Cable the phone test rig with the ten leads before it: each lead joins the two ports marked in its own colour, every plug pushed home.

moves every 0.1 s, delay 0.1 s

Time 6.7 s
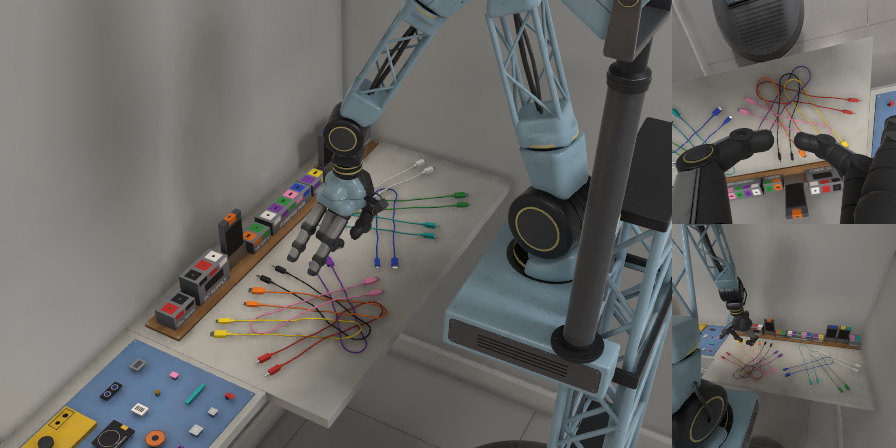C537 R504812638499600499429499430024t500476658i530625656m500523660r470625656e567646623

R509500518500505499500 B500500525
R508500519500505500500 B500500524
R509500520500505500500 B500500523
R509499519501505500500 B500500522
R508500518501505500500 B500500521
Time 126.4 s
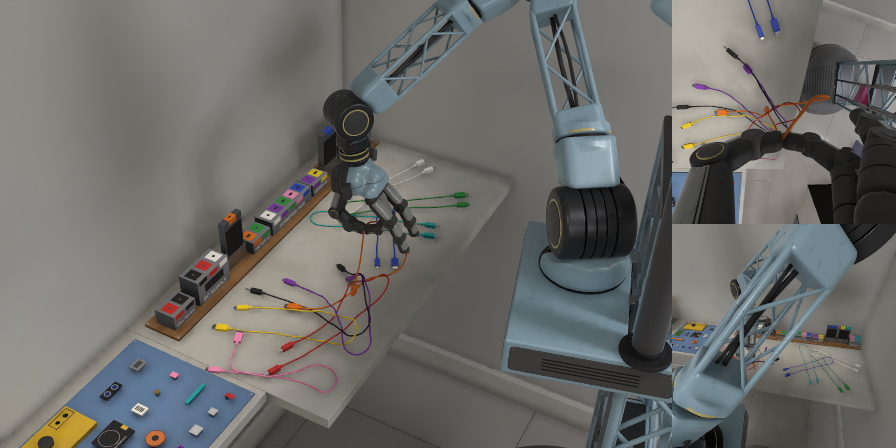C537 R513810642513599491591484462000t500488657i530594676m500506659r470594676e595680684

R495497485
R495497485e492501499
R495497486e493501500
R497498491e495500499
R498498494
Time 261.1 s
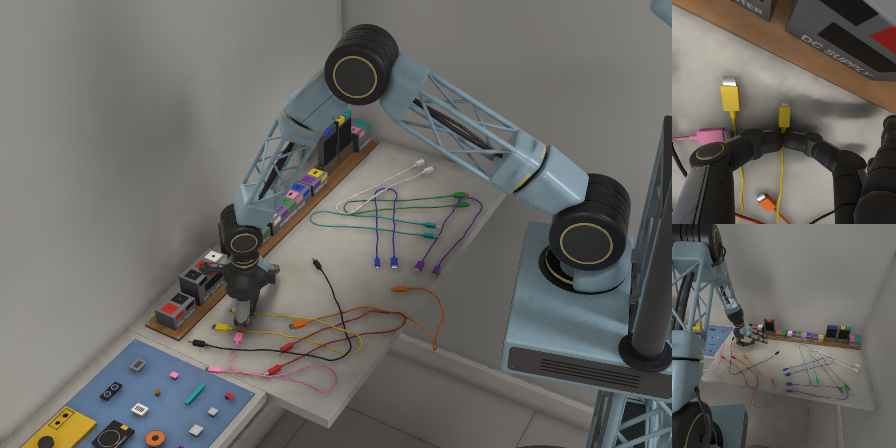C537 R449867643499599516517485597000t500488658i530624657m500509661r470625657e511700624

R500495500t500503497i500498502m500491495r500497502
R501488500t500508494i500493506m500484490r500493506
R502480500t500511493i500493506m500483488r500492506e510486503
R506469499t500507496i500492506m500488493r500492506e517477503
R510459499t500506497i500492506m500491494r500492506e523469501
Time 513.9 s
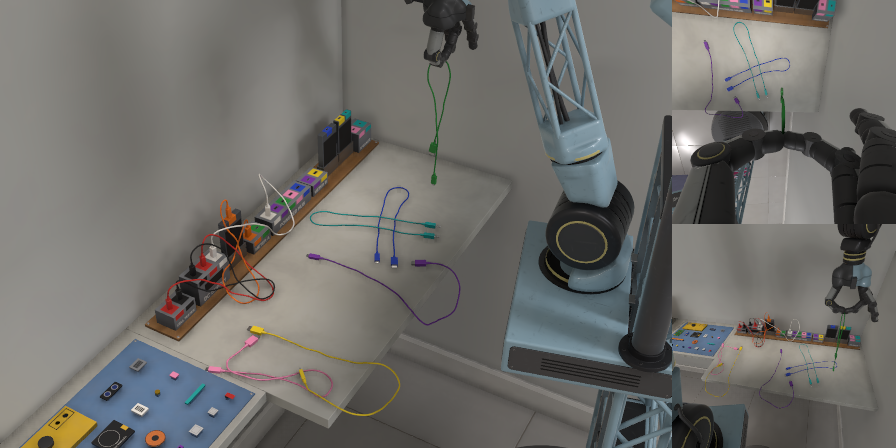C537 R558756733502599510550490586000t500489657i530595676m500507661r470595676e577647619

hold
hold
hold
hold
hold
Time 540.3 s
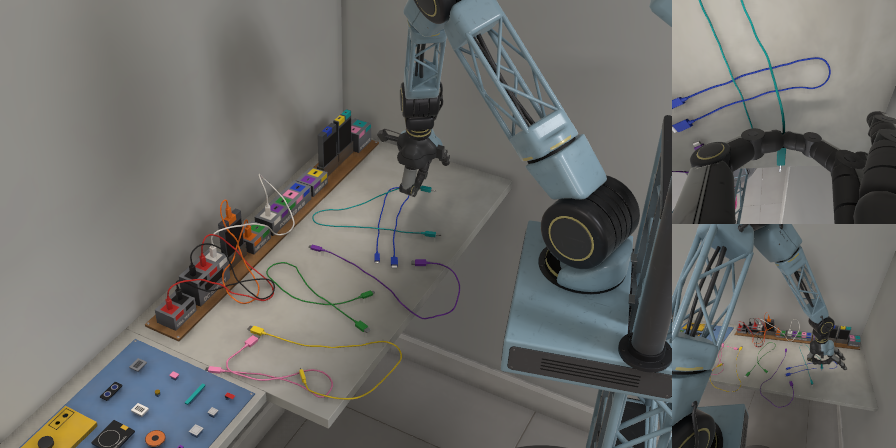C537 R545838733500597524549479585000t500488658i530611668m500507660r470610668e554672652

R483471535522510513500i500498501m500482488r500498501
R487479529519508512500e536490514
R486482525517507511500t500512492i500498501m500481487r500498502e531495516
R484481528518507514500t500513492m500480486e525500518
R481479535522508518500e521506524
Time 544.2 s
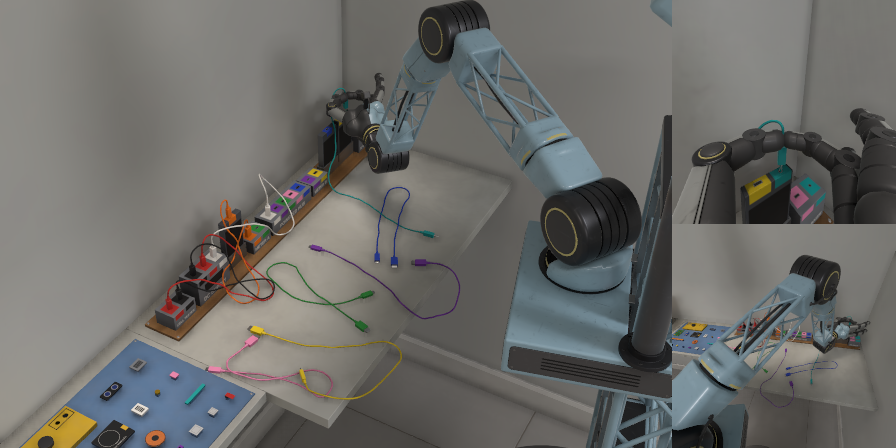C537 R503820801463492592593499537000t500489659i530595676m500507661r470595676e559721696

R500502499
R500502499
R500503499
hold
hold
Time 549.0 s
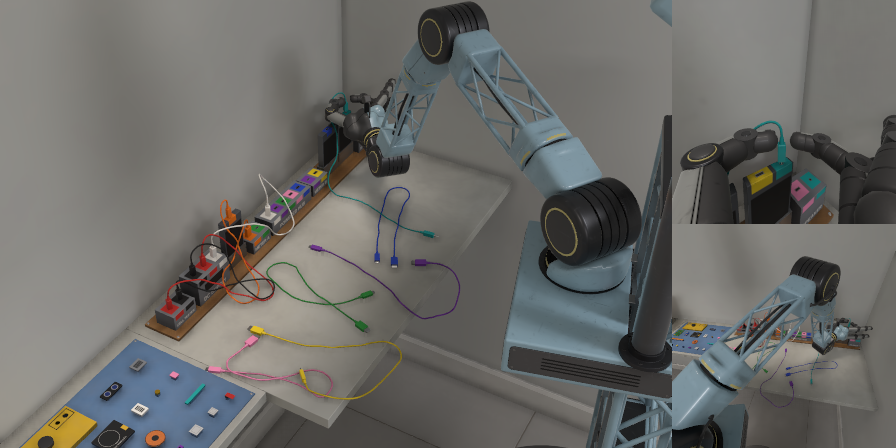C537 R504822799463492592593500537014t500480658i530624657m500517660r470624657e559721696

R505497487500501500500t500498500m500502500
R509492484501504500500
R511488481501511499500m500502500e498488493
R512487481501522498500e504493499
R511488484500530497500t500499500e510502506
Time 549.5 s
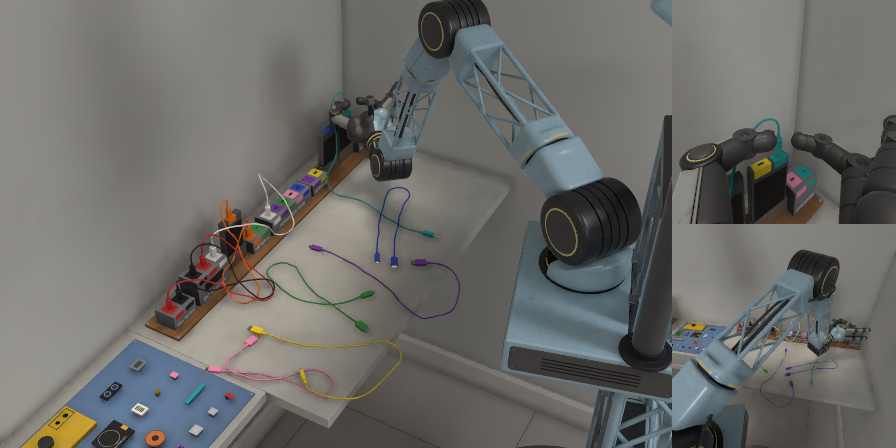C537 R508818791473492596596498527018t500479658i530624657m500519660r470625657e560716694

R509490490496533497500e505507506
R507492494493533499500e495508501
R502491496489532501500e491504497
R500492498484531504500
R499492501479529507500
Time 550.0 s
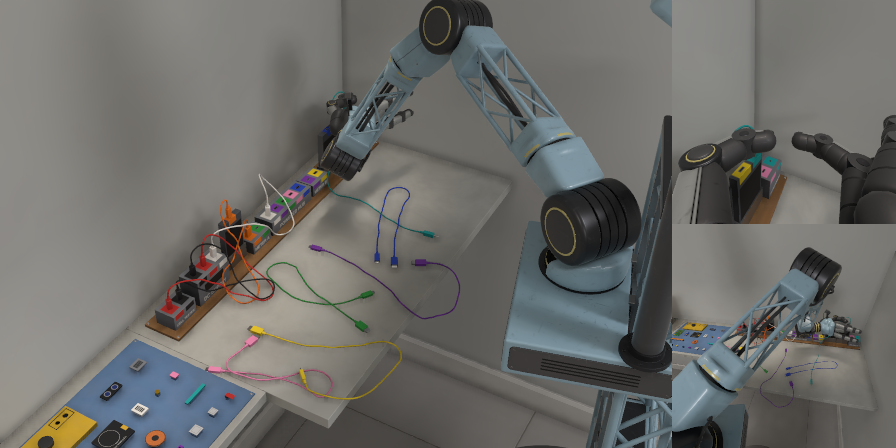C537 R513813787528503596596495472018t500478657i530624657m500520660r470625657e559718695

R497493503475526511500
R495493505473521515500
R493493508472516518500
R492495511472510521500e529502515
R489498513472506524500
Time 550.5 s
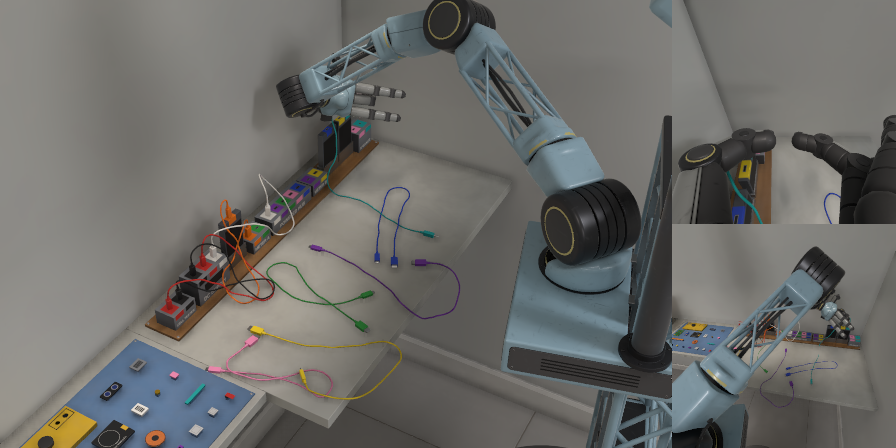C537 R511811788554552566579493440019t500478657i530624657m500520660r470625657e566718699

R486502516475501526500
R481507518479498526500
R483512516486498518500
R487514512494498509500
R491512505
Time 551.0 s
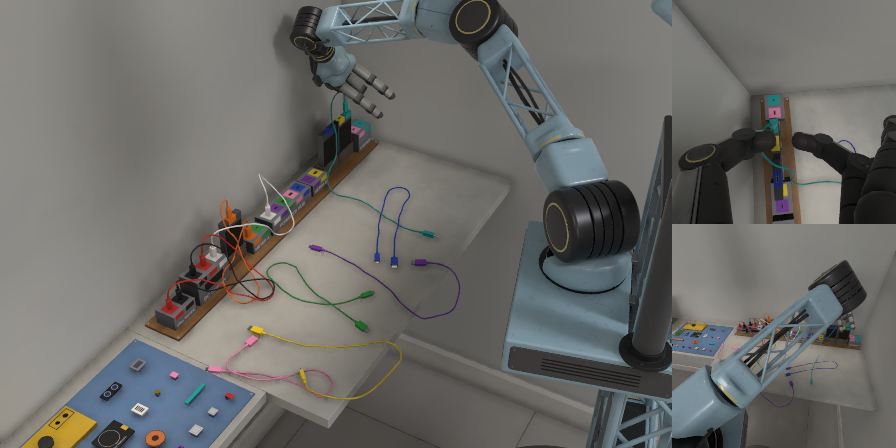C537 R502815795529588538579500439019t500478657i530624657m500520660r470625657e575726705

R497504501500499501500
hold
hold
R499500500
hold
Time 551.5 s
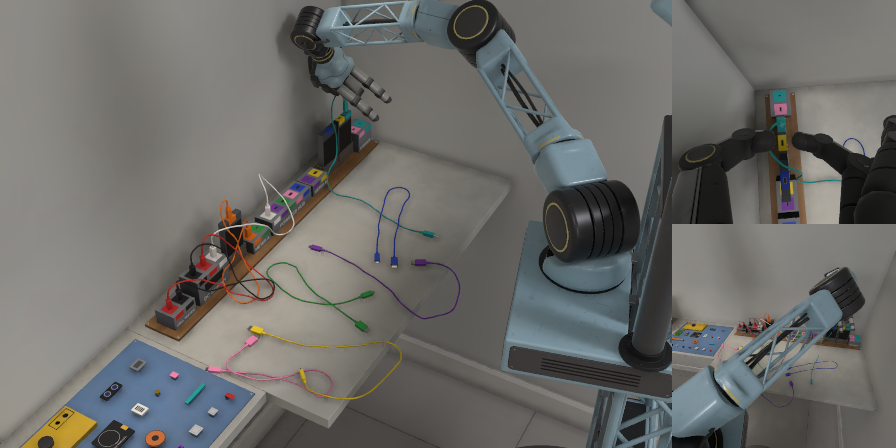C537 R501817796527588538580501440019t500478657i530624657m500520660r470625657e575727706

R500500500
hold
hold
R502503506
R504506513
R505511514
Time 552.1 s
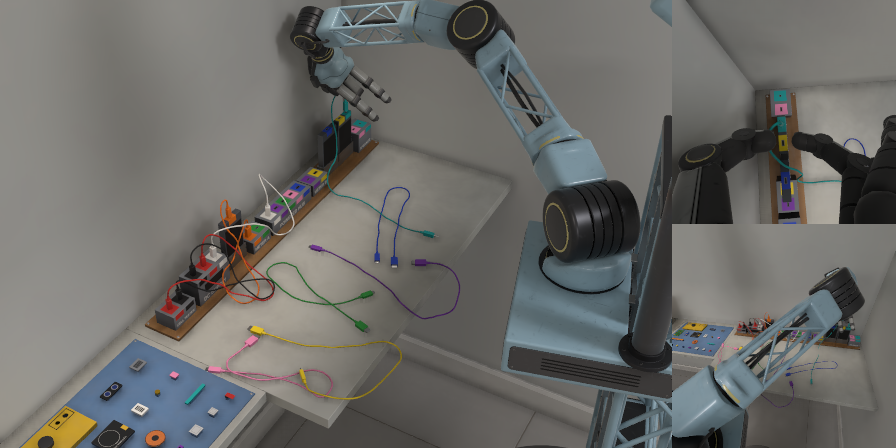C537 R501818798527588538580501440019t500478657i530624657m500520660r470625657e574729706

R505515512
R506517509
R506517509t500499501
R505516506
R503514504
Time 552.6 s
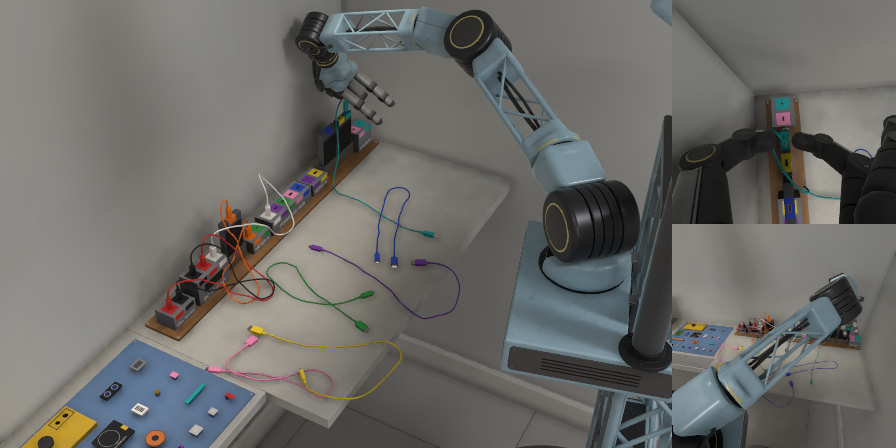C537 R503826803527588538580501440017t500479657i530624657m500520660r470625657e574735708

R500509500
R498507497t500497503
R497504494t500496503
R497502494t500496503
R498501496
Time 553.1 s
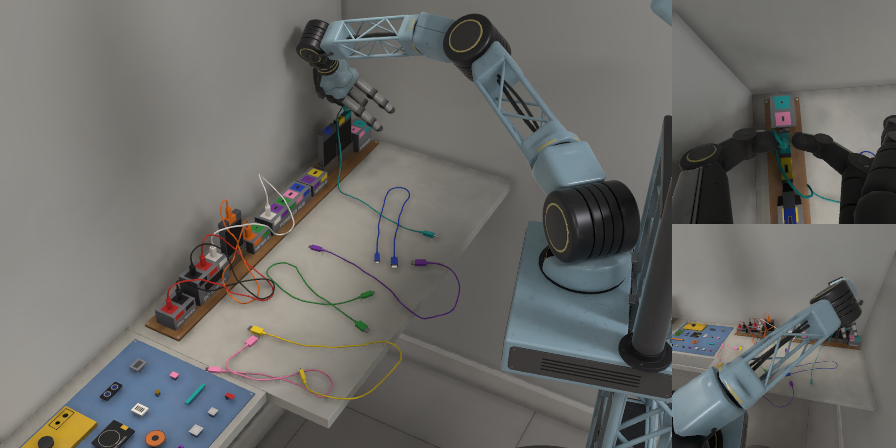C537 R503829802527588538580502440018t500479657i530624657m500520660r470625657e573736708

Rt500497502
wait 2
Rt500499501
Rt500499500
Rt500499500
Rt500500499
hold
Rt500501500
hold
Rt500502501m500497500
Rt500505500m500495500
Rm500495500
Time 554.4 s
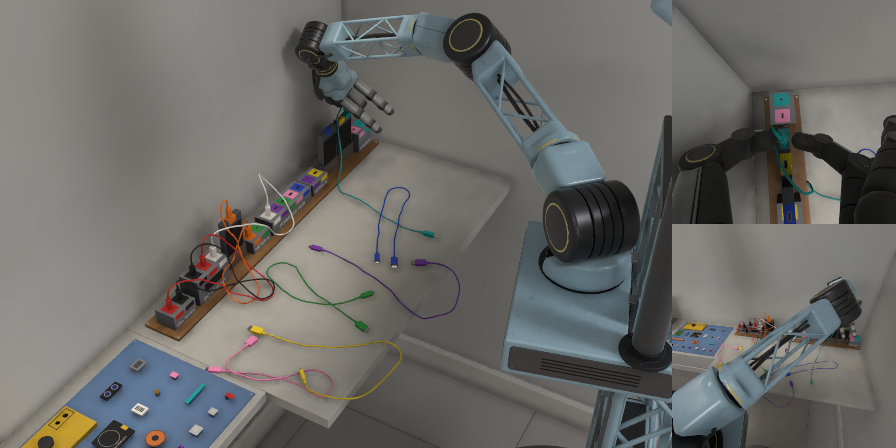C537 R503830801527588538580502440017t500478658i530624657m500518660r470625657e573736708

Rt500504500m500495500
Rt500500499m500497498
R500500500t500509495i500496504m500484491r500496504
Rt500517490i500493506m500472481r500493506
Rt500520487i500493506m500468476r500493506
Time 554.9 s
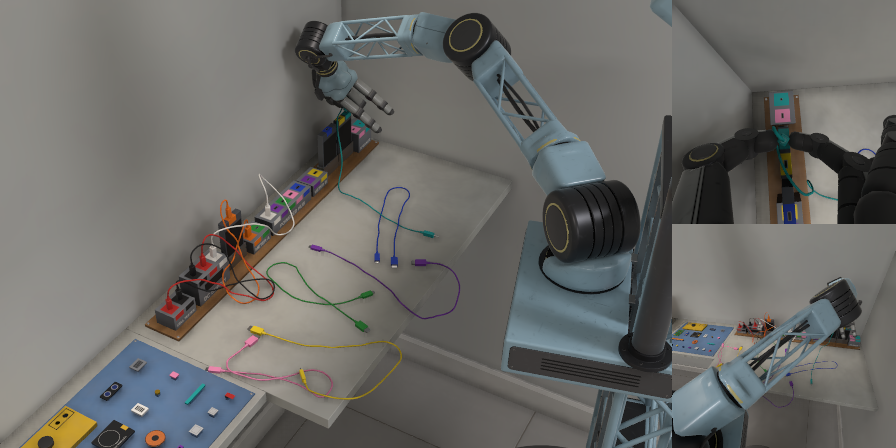C537 R503830801527588538580501440009t500482657i530623659m500514660r470623658e573736708

Rt500518489i500492506m500468477r500492506
Ri500492506r500492506
Rt500518489i500492506r500492506
Ri500492505m500467476r500492505
Rt500519489i500492505r500492505
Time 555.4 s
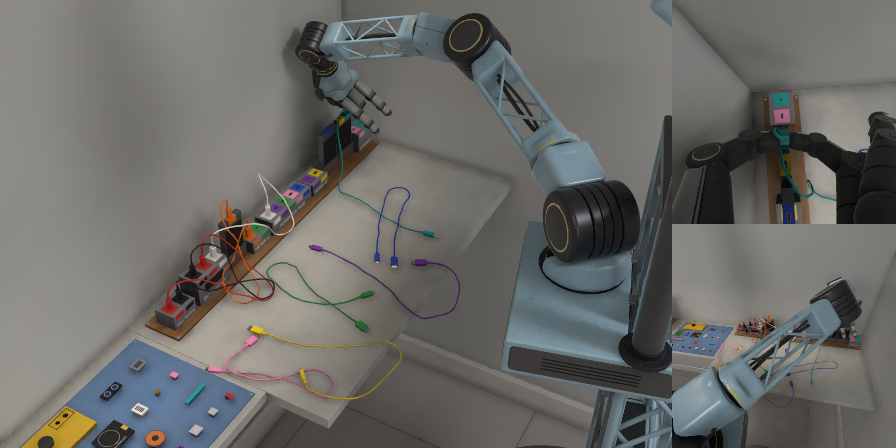C537 R503830801527588538580501440005t500485656i530611668m500513660r470611668e573736708

R499499500i500493504m500467475r500492505
R499497500i500493504r500492505
R499495500
R499492500500500500500t500519488i500495502m500466474
R500489500
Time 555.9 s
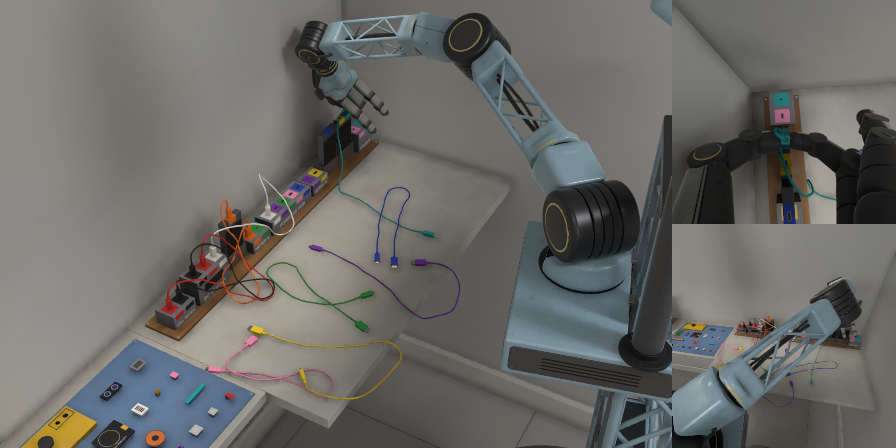C537 R503829801527588538580501440004t500486656i530601674m500513661r470600675e573735707

R499485500i500497501
R503485501t500517489i500495502m500468477r500499500
R511487502t500514492i500493503m500472482r500497501
R522496506t500511494i500491504m500477486r500495502
R531514518t500508496i500495502m500481489r500495502
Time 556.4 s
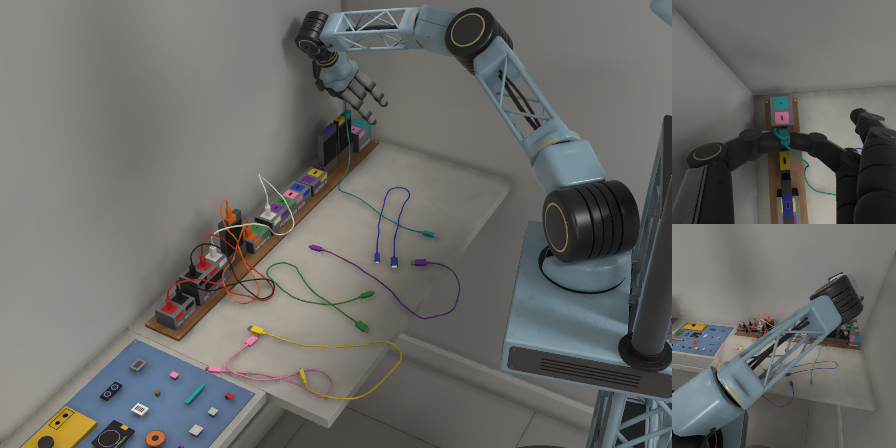C537 R505822802527588538580501440005t500486656i530593677m500513661r470597676e577731708

R534531527i500499500
R526543529i500503499
R516542523t500510494i500504498m500479487
R504532514t500512493i500504499m500476484r500501499
R499520507t500514492m500473482
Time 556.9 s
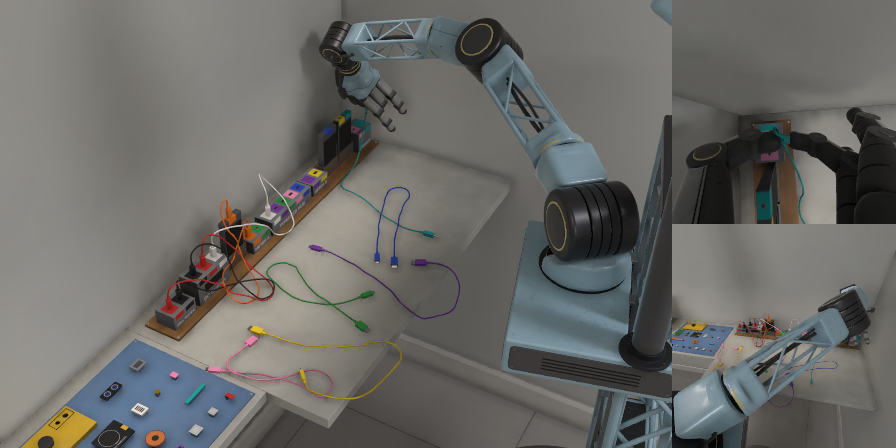C537 R518840814527589537580501440005t500485657i530592677m500513661r470593677e579745711

R498509503t500515491m500471480
Rt500512493i500497501m500476484r500498501
Rt500509496i500498501m500481489r500497501
Ri500499500m500482489r500499501
Rr500501500
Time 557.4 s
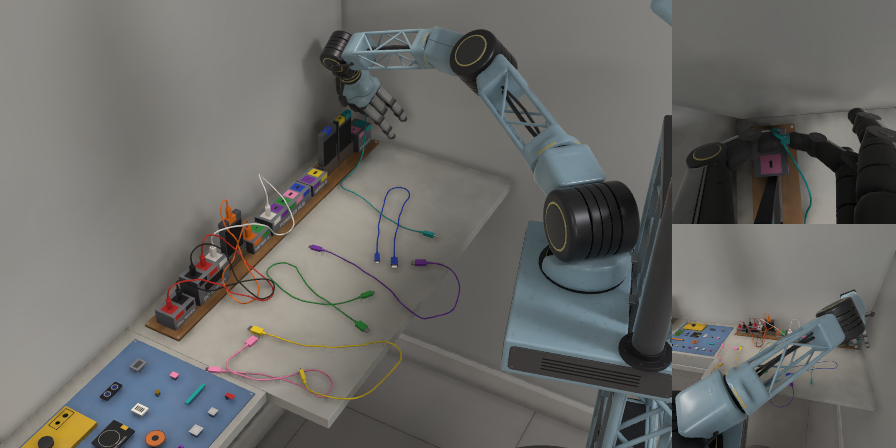C537 R518843815527588538580501440005t500485657i530592678m500513661r470592677e578747711

Ri500501499
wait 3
Rt500509495i500501500r500501499
R498500500500500501500
R495501502499500502500
R493502504498500502500
R493503504497500502500
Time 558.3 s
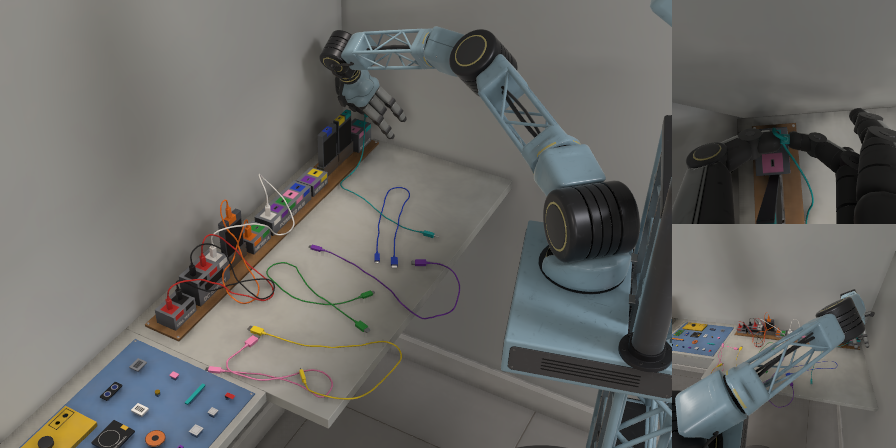C537 R516843816526589537580502440005t500485657i530594677m500513661r470594676e577749711

R493503503497500502500
R493503504498501502500
R494503503499500502500
R496505501499500501500
R500503500
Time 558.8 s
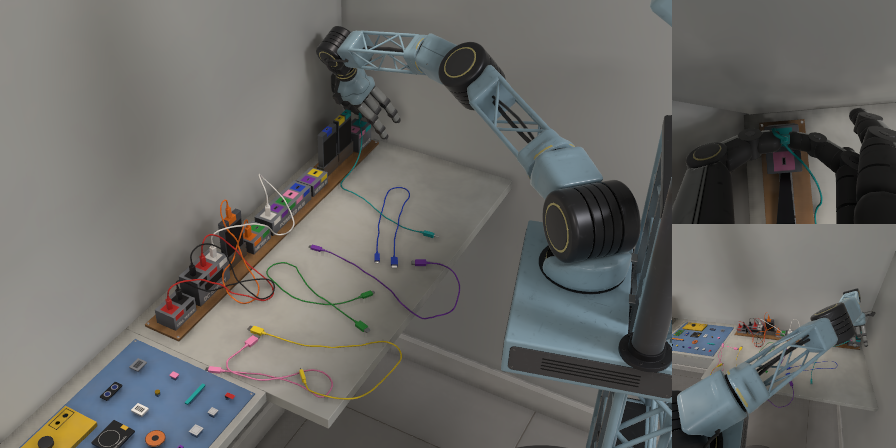C537 R512846817523591533580502440005t500485657i530594677m500513661r470594676e572755710

R500503499
R500502499
R501502500
R500502500
R500502500
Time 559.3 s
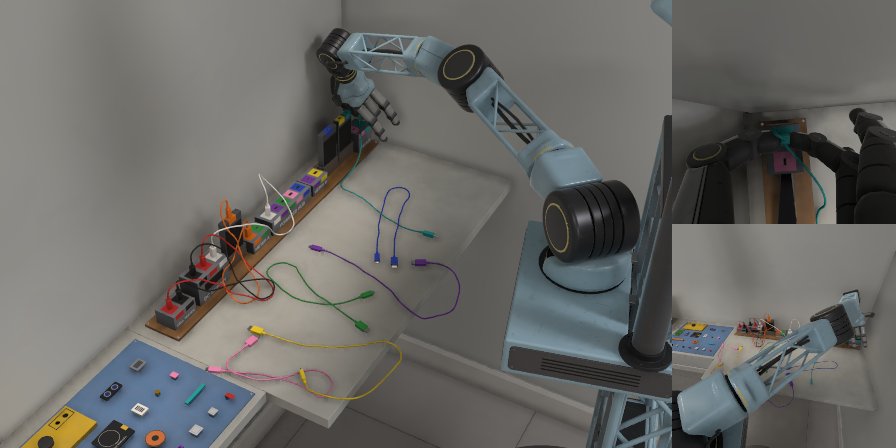C537 R513847817523592533579502439005t500485657i530594677m500513661r470594676e572756710

R500502500
Rt500511494m500478486
Rt500513493m500475484
Rt500515491m500472481
Rt500517490m500470478
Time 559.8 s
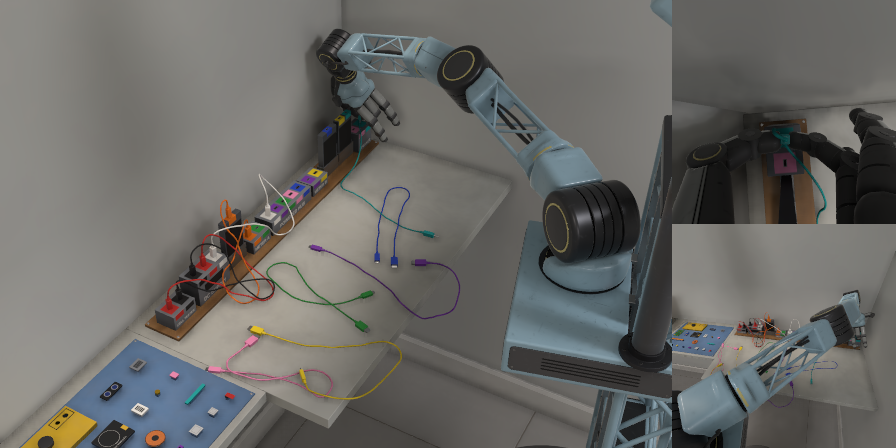C537 R513847818523592533579502439005t500485657i530594677m500513661r470594676e572756710

Rt500519488m500467475
Rt500520487m500466474
hold
hold
R500503499
R500505499
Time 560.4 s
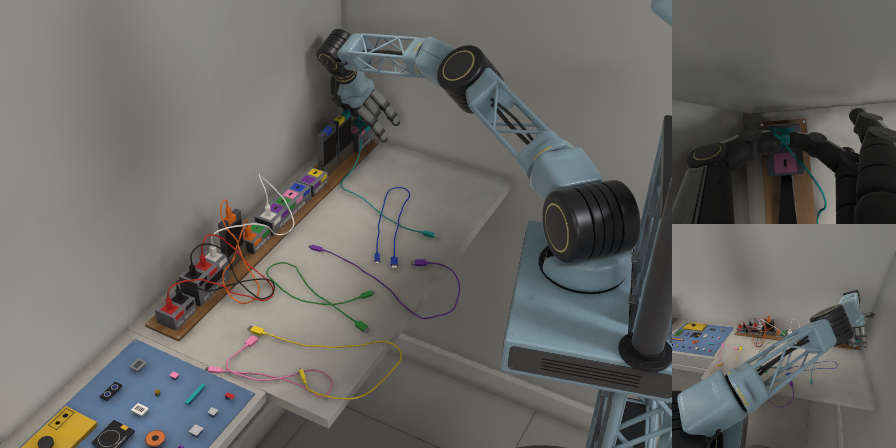C537 R513847818523592533579502439004t500485657i530594677m500513661r470594676e572756710

R500507499
R499507499
R499508499
R499510499
R499511499
